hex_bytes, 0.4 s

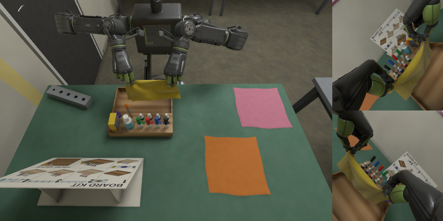R -175 561 489, -1 99 -17, 29 -16 -94, 0, tips 17 45 124, 24 57 124, 6 53 124, -10 43 56, -22 42 51. L 7 564 474, -1 98 -17, 39 17 90, 0, tips 15 -32 125, 24 -44 124, 7 -48 125, -10 -43 56, -22 -42 51. Base. Camera 760, -2 86 51, 100 2 0

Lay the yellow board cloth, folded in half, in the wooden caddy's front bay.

7FF805804800800800FE68008008008008008008008008008008008008008008007FE7FB804800800800FFE8008008008008008008008008008008008008008008007915237F2
